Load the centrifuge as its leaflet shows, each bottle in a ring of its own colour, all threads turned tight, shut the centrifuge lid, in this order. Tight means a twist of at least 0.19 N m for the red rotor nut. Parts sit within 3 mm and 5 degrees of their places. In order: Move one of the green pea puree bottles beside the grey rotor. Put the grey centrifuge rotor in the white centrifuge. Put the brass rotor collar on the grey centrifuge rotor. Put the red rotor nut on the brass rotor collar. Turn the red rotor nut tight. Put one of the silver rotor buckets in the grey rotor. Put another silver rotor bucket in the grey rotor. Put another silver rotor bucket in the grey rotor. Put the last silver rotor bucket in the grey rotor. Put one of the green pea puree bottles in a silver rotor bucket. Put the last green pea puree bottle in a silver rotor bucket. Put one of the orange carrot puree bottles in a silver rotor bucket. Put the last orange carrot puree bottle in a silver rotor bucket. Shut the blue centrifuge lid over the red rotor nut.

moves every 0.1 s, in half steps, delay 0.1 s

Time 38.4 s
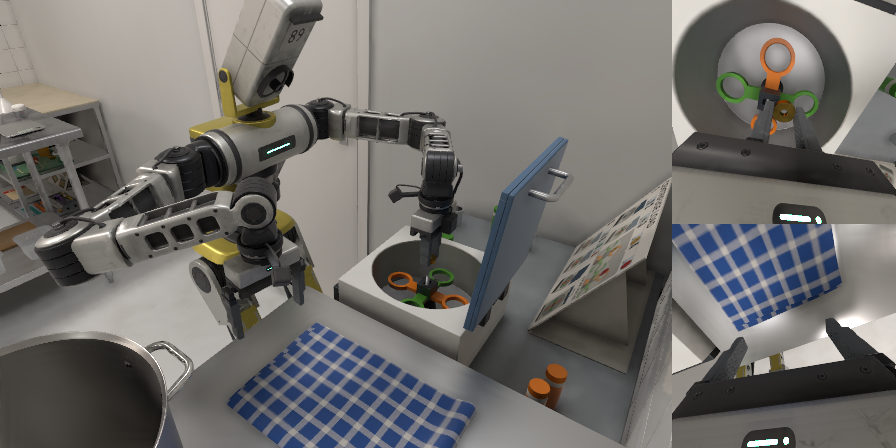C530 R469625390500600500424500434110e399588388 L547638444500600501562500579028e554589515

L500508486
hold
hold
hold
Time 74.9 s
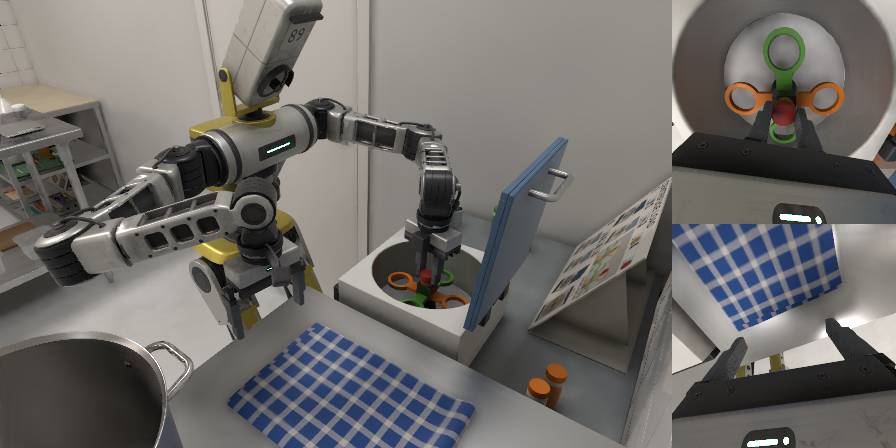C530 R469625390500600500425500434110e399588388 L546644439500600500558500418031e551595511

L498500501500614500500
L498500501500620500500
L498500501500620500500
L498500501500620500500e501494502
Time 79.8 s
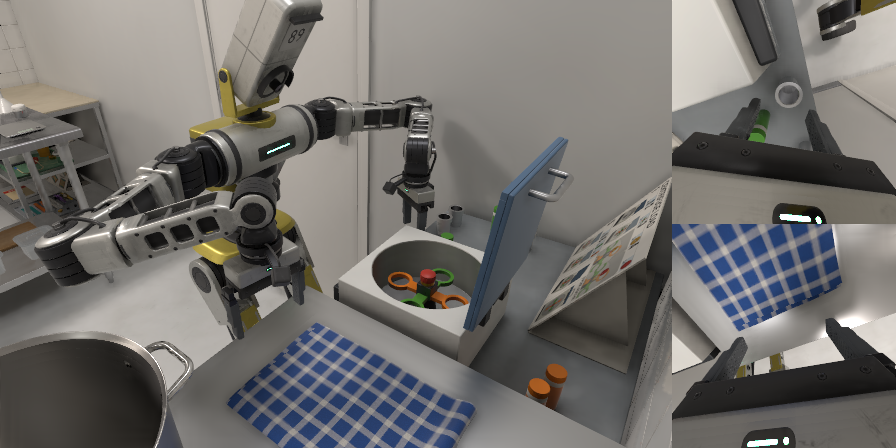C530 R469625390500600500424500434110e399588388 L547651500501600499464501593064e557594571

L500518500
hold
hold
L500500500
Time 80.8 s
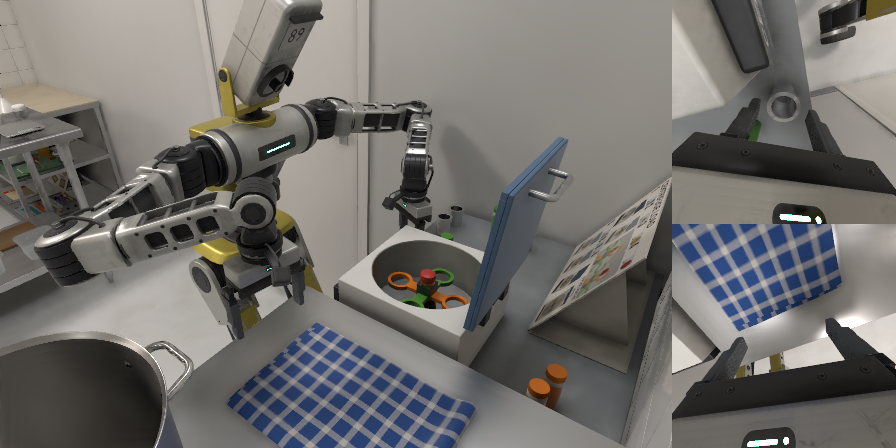C530 R469625390500600500424500434110e399588388 L546660500500600500461500592064e556596571

L500520500
hold
hold
hold
L500498500499500498460
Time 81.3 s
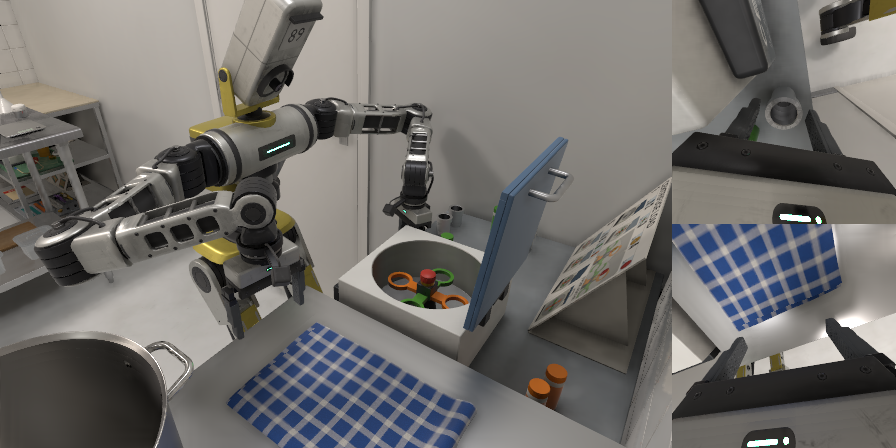C530 R469625390500600500424500434110e399588388 L546664500499600500460499592064e556598571

L500500500499500498460
L500500500500500500460
L500500500501500502490
L500490500500500500490
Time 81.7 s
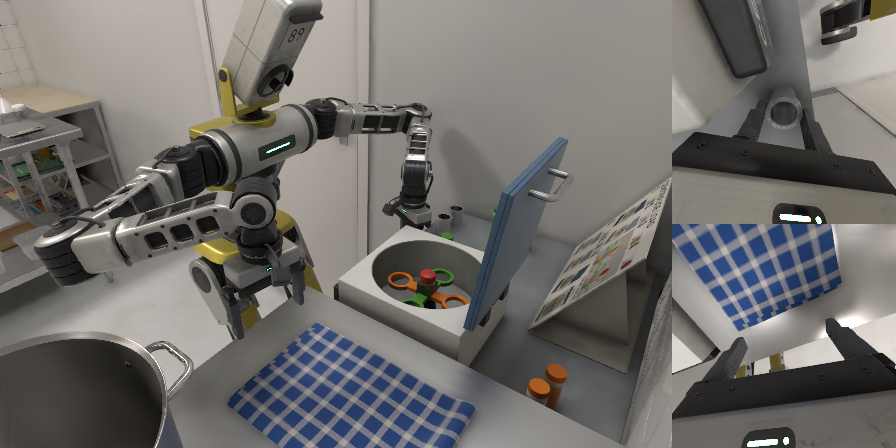C530 R469625390500600500424500434110e399588388 L546664500500600500460500592047e556598571

L500472500500500500490
L502446496
L508418490
L512396485502498499500
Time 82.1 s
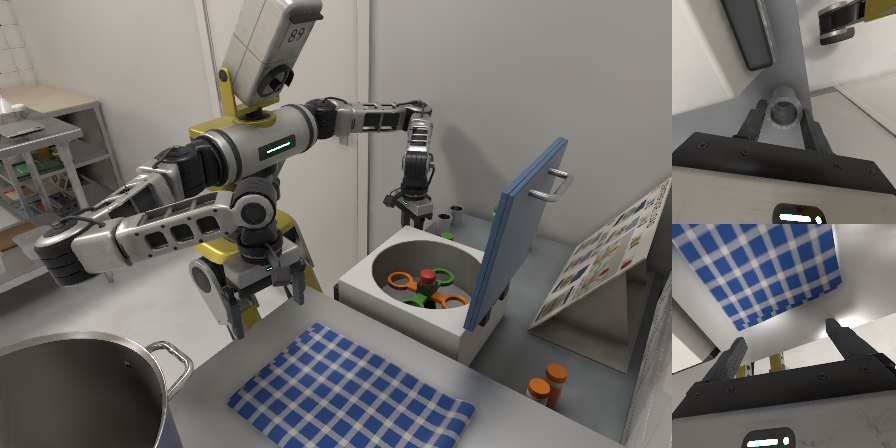C530 R469625390500600500424500434110e399588388 L546656500500600500460500592047e557596571

L514384478503496498500e513454472
L513386465503494498500e513450455
L504396449503496501500
L491420429503496501500
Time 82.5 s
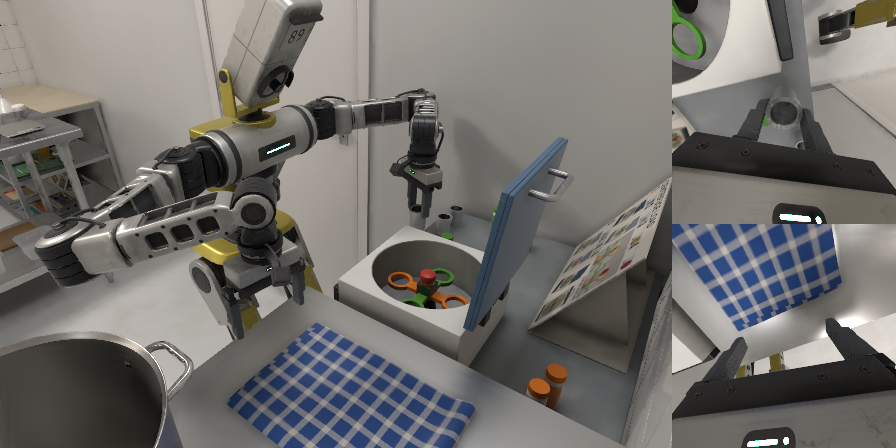C530 R469625390500600500424500434110e399588388 L549632494501600502457499590047e559587565

L478448409500494500500
L468474394
L459496385498496501500
L456512380498494501500e484494383
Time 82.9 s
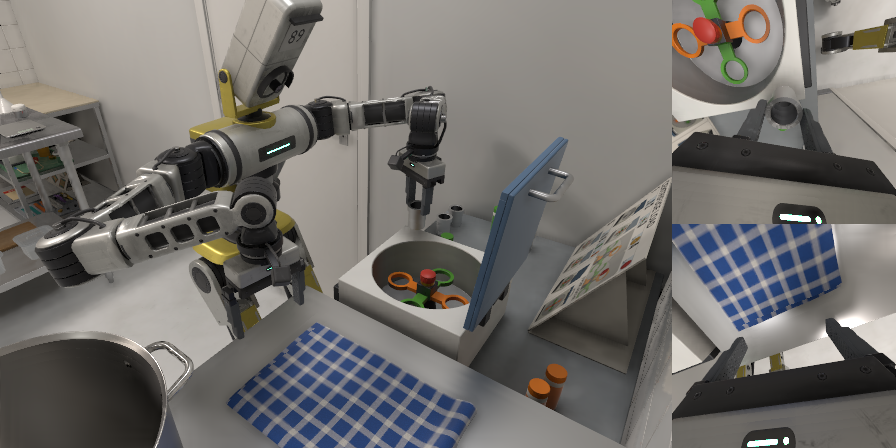C530 R469625390500600500424500434110e399588388 L543622474500600503454498589047e561581544

L456524380498494501500e475500387
L462530379496496501500e466504391
L471536377496496501500
L485538385
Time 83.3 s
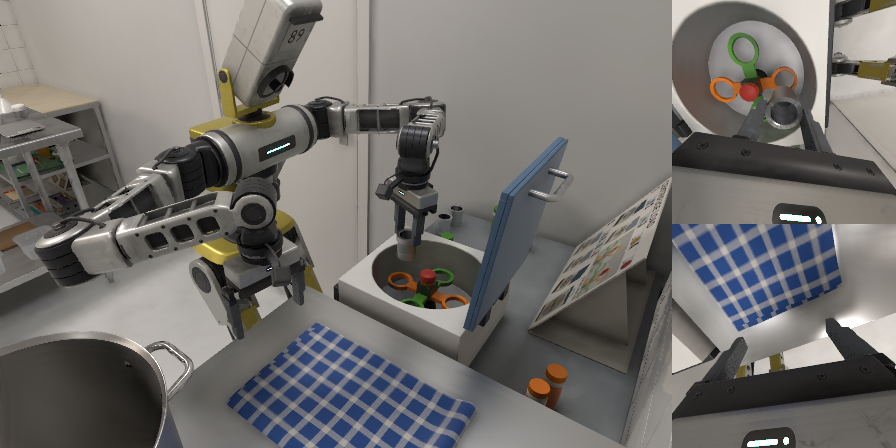C530 R469625390500600500425500434110e399588388 L534627447499600502451498587047e555581518

L502542398496496498500
L510538421
L513534451
L511524476
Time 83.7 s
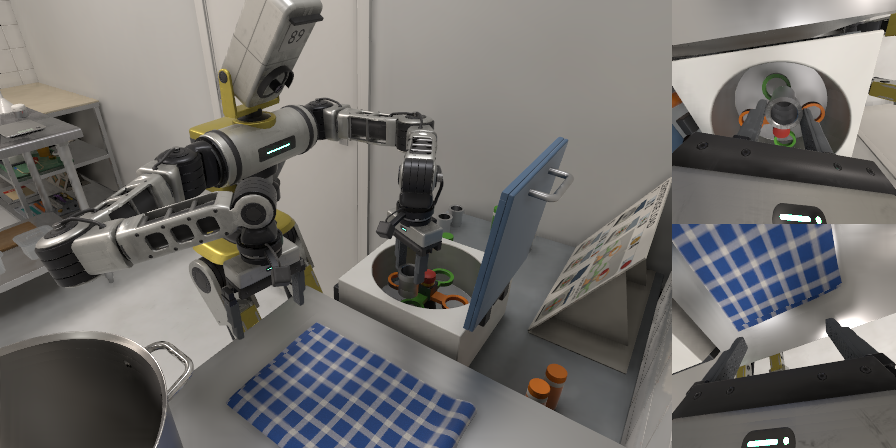C530 R469625390500600500424500434110e399588388 L534634429499600501449499586047e544584500

L506512491499500498500
hold
hold
hold
L503512501
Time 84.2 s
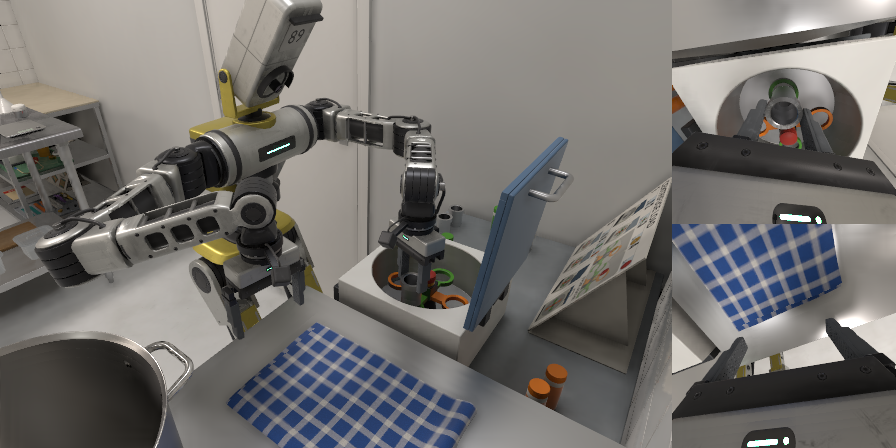C530 R469625390500600500425500434110e399588388 L535637426500600500449500586047e542586497

L503524501
L502530499
L502534499
L500542500
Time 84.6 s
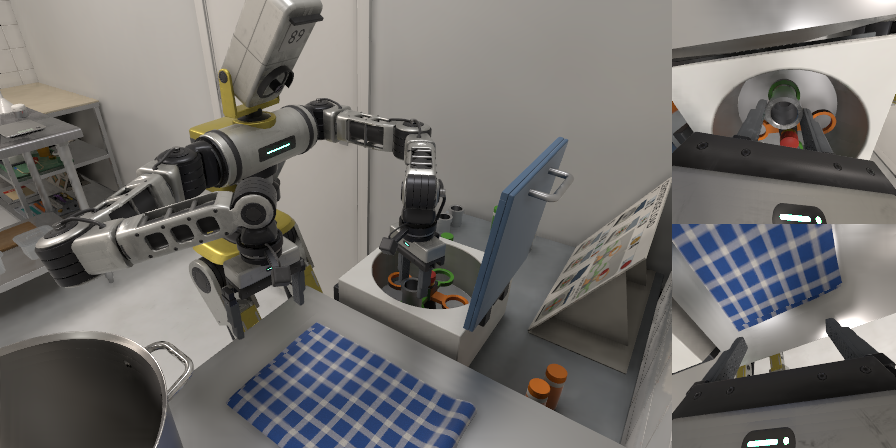C530 R469625390500600500424500434110e399588388 L535640426500600500449500586047e542588497

L500546500
L500540500
L500530500e499506498
L500518500
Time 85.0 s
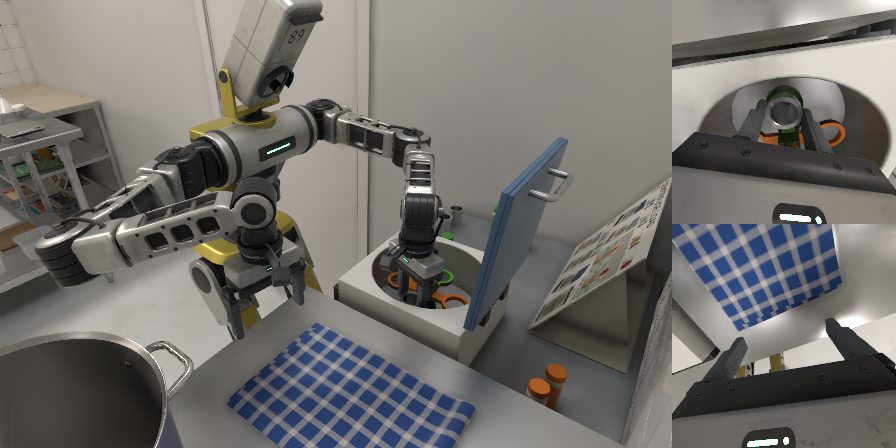C530 R469625390500600500424500434110e399588388 L535650426500600500449500586047e542593497

L500504500
hold
hold
L500502500500500500517
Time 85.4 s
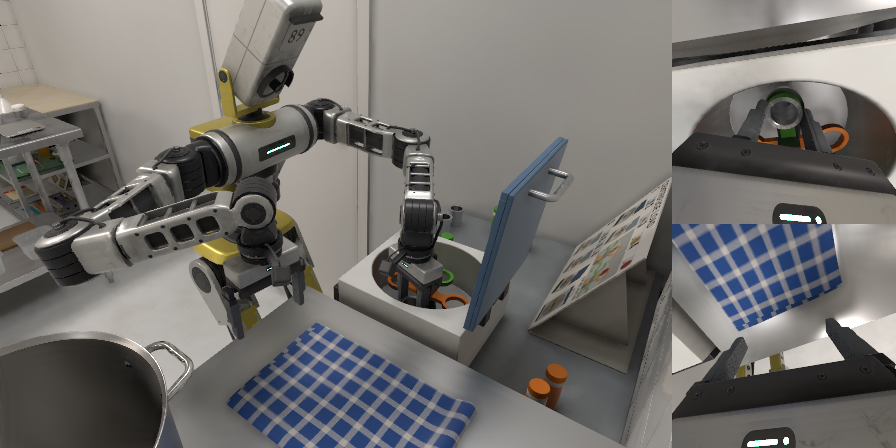C530 R469625390500600500425500434110e399588388 L535652426500600500449500586047e542593497

hold
hold
hold
L500496500
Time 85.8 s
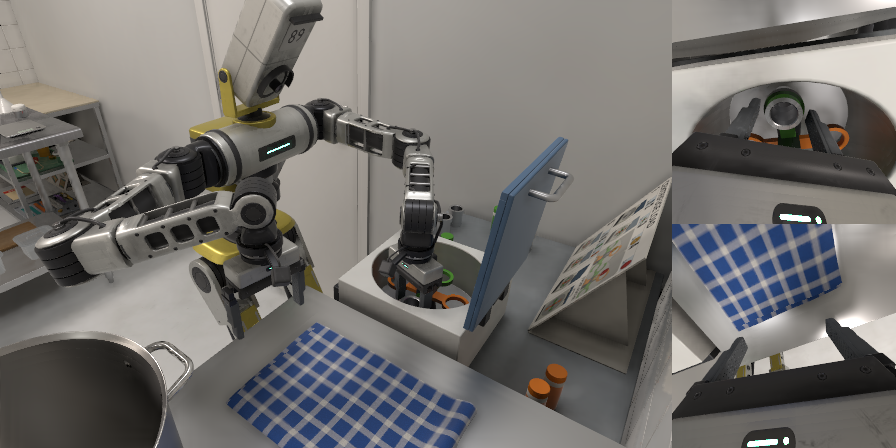C530 R469625390500600500424500434110e399588388 L535653426500600500449500586064e542593497

L501482502
L504466507499498498500
L519454528498490497500
L534446552498482494500
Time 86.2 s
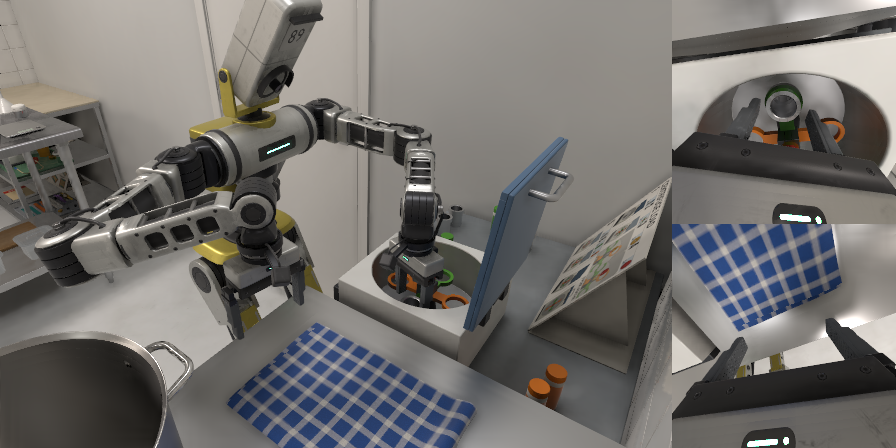C530 R469625390500600500424500434110e399588388 L536648427501600500448501585064e543591498

L549448580500474493500
L552456600501468494500
L552466614505464497500e547476603
L549476621509464499500
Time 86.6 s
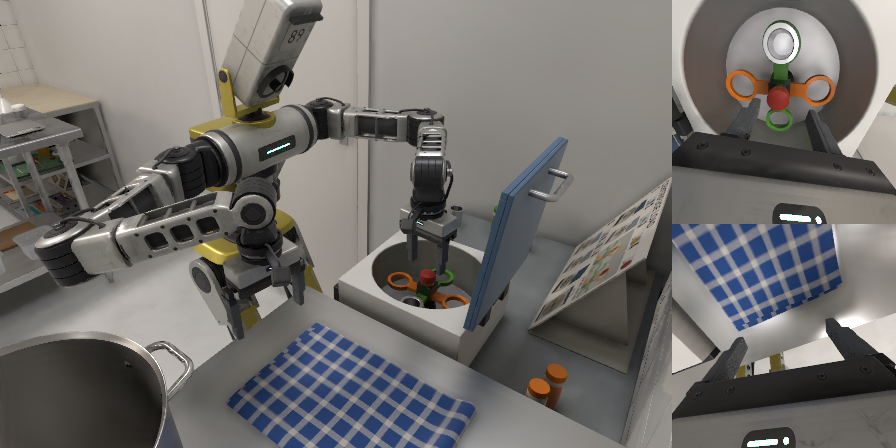C530 R469625390500600500425500434110e399588388 L546637445506600500431504573064e553586514

L546488626511466502500
L541496626509466503500
L541508626509464503500
L540518625511462502500
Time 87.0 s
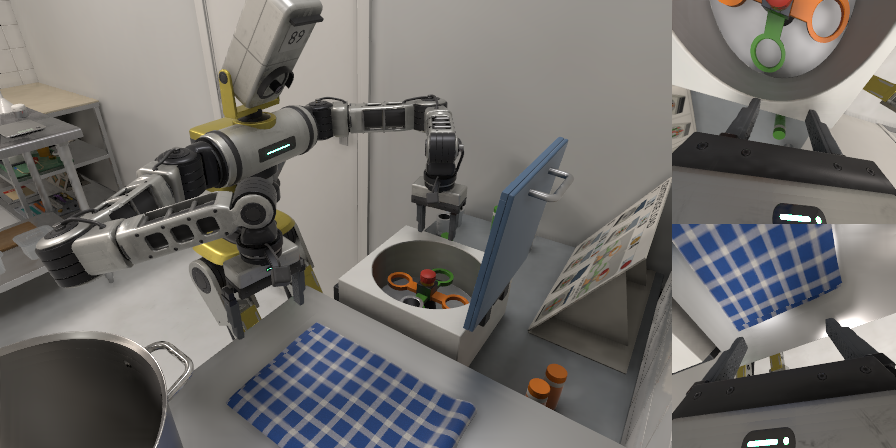C530 R469625390500600500424500434110e399589388 L556635472504600507415500553064e560584537

L540526625510462501500e496504606
L539532623506464498500
L539536620505464497500
L538542619506462498500
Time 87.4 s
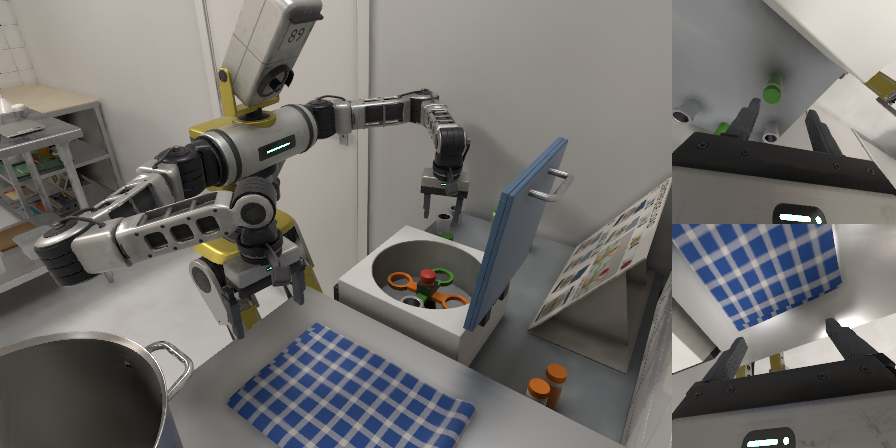C530 R469625390500600500425500434110e399588388 L565641499502599513404498527064e560586561

L537542617506462498500
L536542615506464498500
L533540608506466498500
L528536592504470499500
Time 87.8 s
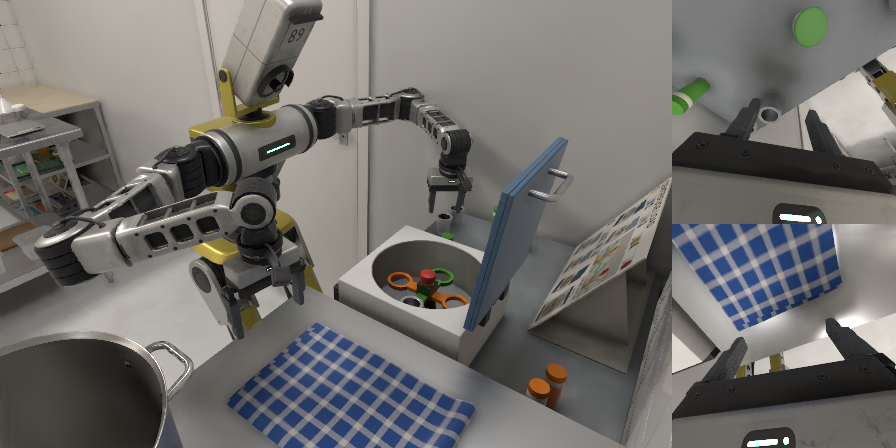C530 R469625390500600500425500434110e399588388 L572649521499599517400499503064e553589581

L521530563503480498500
L513524537502488499500
L506514516
hold
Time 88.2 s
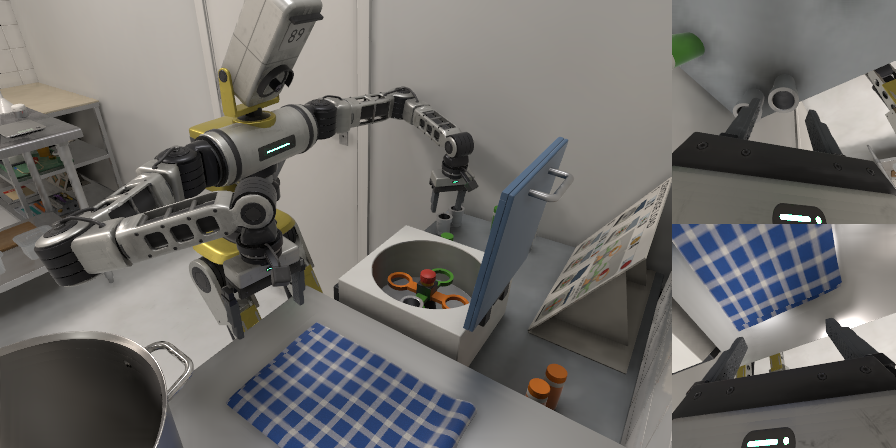C530 R469625390500600500424500434110e399588388 L577656536497598518401500485064e547591590

L500500500
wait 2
L500516500502500499500
L500532500
L498538501
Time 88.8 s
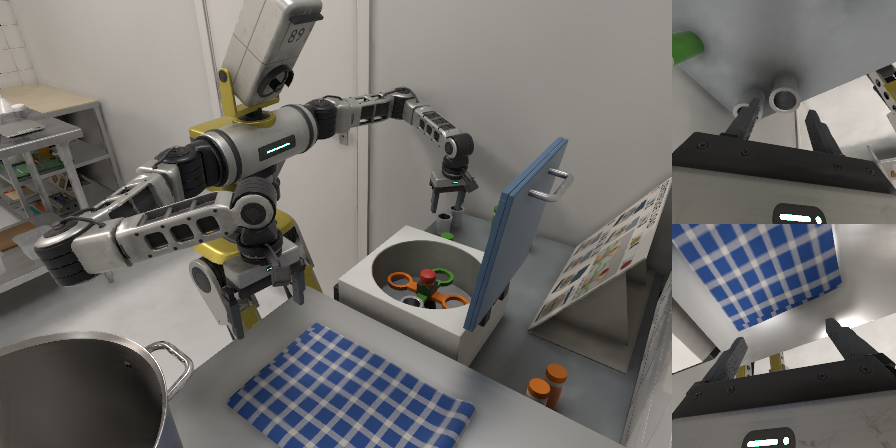C530 R469625390500600500425500434110e399588388 L577657536497598519401500485064e547591590

L500532500
L500518500
L500506500
hold
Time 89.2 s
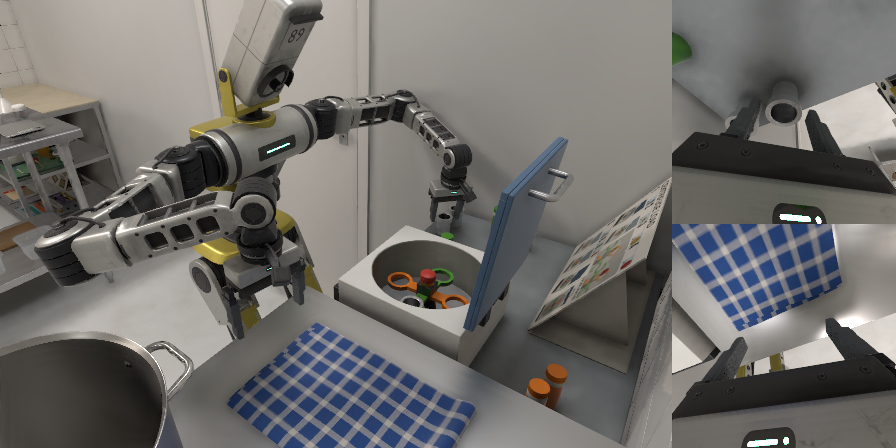C530 R469625390500600500425500434110e399588388 L577664536497598519401500486064e548592589

hold
L500500500500500500460
L500500500500500500460
L500500500500500500460
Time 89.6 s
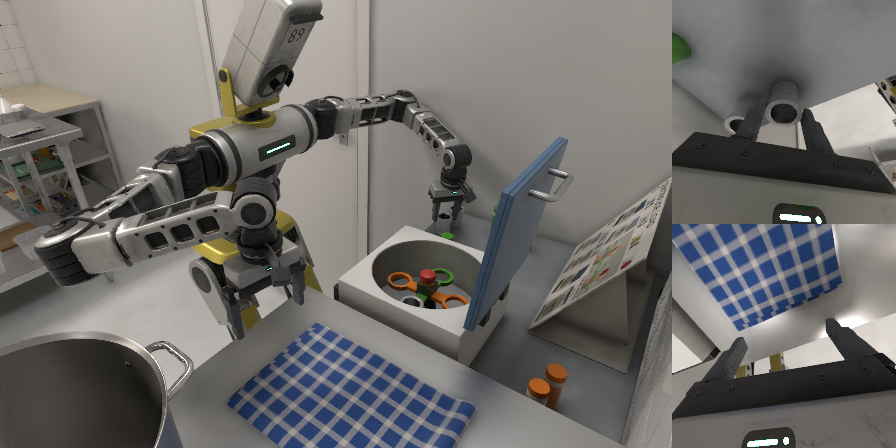C530 R469625390500600500425500434110e399588388 L577664536498598519401500485050e548592589

L500500500500500500490
L500496500500500500490
L498484497500500500490
L496466491
L487450470
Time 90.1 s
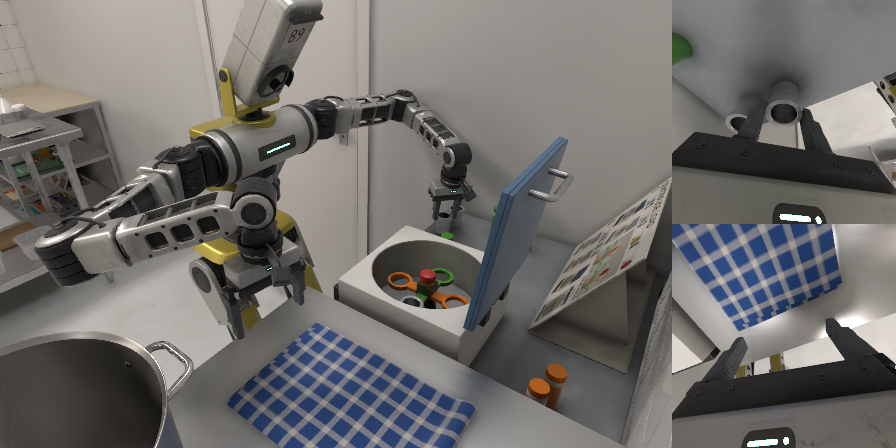C530 R469625390500600500425500434110e399588388 L577662536497598519401500485047e548592589

L477440448e520484472
L468434427
L463430416
L459430410
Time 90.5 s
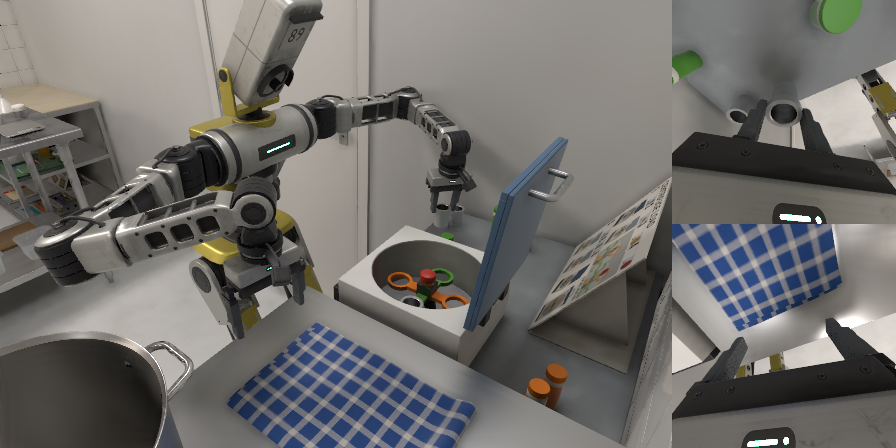C530 R469625390500600500424500434110e399588388 L571648524498598519401501485047e551589584

L458432408500502500500
L457436406e529472413
L457438406
L456440405e516458405
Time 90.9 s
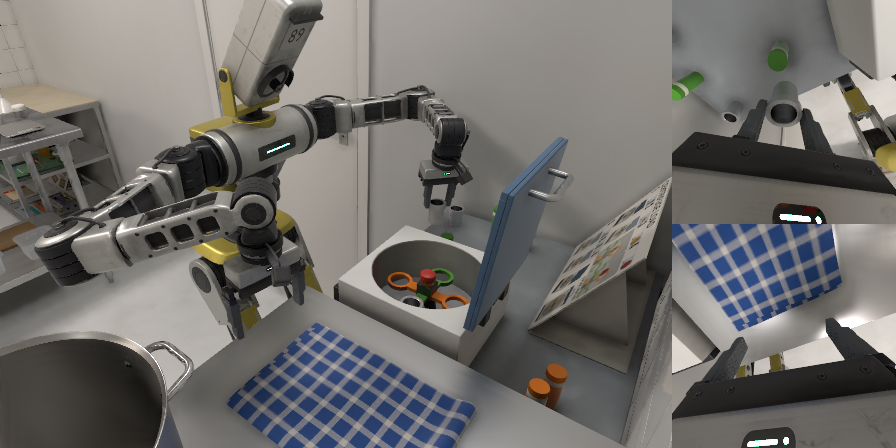C530 R469625390500600500425500434110e399588388 L562634503498598520401501486047e558585567

L453446401e507442402
L452456400e497442398
L450468396e492464397
L446484394e485482392
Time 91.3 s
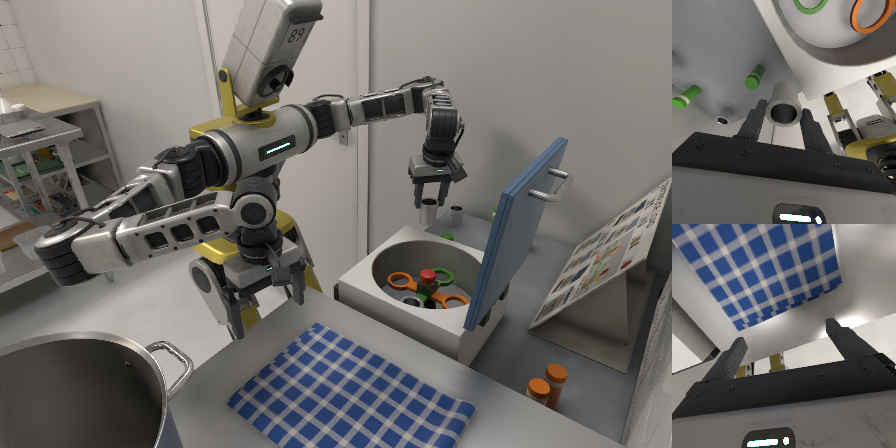C530 R469625390500600500424500434110e399588388 L553624485498598520401501486047e560574546

L443500394e478492392
L444522398e473504398
L445538407498498501500e470516405
L454550427
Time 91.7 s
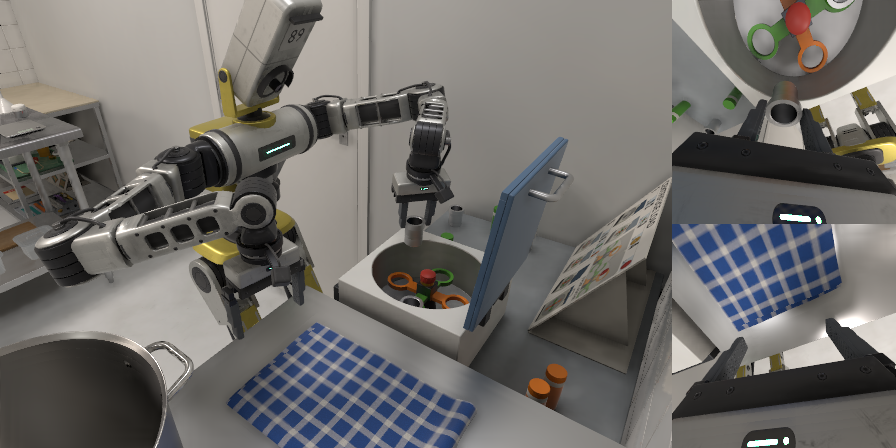C530 R469625390500600500424500434110e399588388 L539625460498598520401500486047e555572522

L466556448
L481548472
L492534488
L498518497
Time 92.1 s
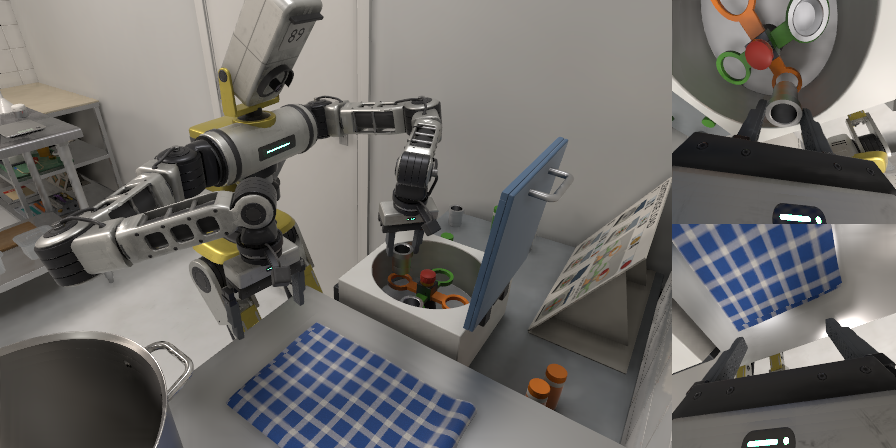C530 R469625390500600500425500434110e399588388 L533635450497598519401500485047e550578510

hold
hold
hold
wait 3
L500510500
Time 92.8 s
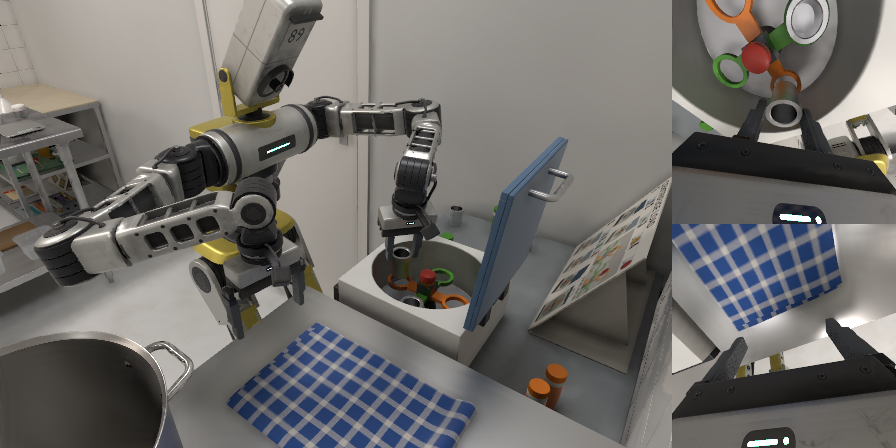C530 R469625390500600500424500434110e399588388 L532637450497598519401500485047e550579509

L500522500
L500532500
L500534500
L500542500
